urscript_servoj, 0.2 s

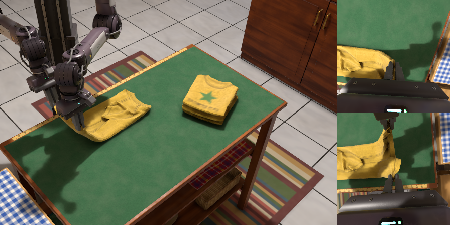R joints -6 1 -42 105 20 -79 -17, 395 41 135, 25 22 -94, 63 -78 -2, 7. L joints 11 3 -20 90 8 -97 -125, 509 136 136, 7 8 -99, 69 -73 -2, 6. Torso joints 895. Base. Camera 1479 295 1121, -72 10 -69, 9 99 6
servoj([-0.1051, 0.0206, -0.7391, 1.8323, 0.3404, -1.3861, -0.2989]) # right
rq_move(239) # right
servoj([0.1912, 0.0558, -0.3436, 1.5791, 0.1372, -1.6981, -2.1889]) # left
rq_move(241) # left
set_torso([0.895])
set_base([0.000, 0.000, 0.0000])

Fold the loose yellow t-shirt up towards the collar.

servoj([-0.0774, 0.0553, -0.8151, 1.8582, 0.3795, -1.3971, -0.2570]) # right
rq_move(238) # right
servoj([0.1532, 0.0794, -0.3310, 1.6526, 0.1333, -1.7134, -2.1939]) # left
rq_move(238) # left
set_base([0.000, 0.000, 0.0006])
